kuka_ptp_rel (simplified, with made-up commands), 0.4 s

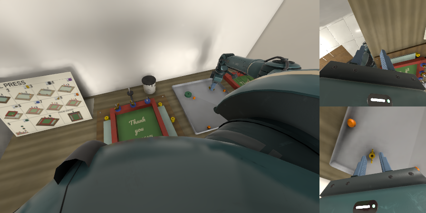R joints 49 70 -66 47 -90 70 -60, 391 -660 835, 0 -1 -100, -55 84 -1, 36. L joints 88 87 -83 129 -86 95 -92, 318 351 1036, -1 0 -100, 71 -71 -1, 45. Torso joints 445. Base. Head -31 53. Camera 93 -38 1364, 52 -31 -80, -51 -86 0

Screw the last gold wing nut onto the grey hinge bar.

R: PTP_REL {A1 -0.91, A2 -1.86, A3 -0.09, A4 -2.72, A5 0.35, A6 -1.40, A7 -1.25}
